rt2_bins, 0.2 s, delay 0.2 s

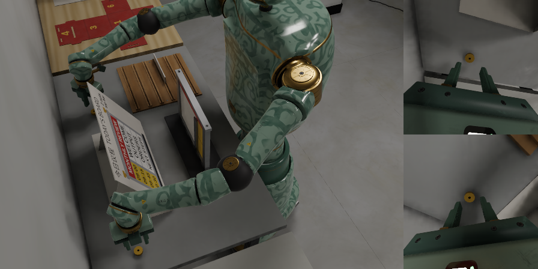R 625 -278 44, 1 0 -100, -72 70 0, 43. L 605 353 68, -2 1 -100, -100 0 2, 44. Base. Camera 598 882 1155, -22 -60 -77, -94 35 0

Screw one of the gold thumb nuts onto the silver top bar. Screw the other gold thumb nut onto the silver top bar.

0 128 128 128 128 128 128 155 128 128 125 128 128 128 154 128 128 128
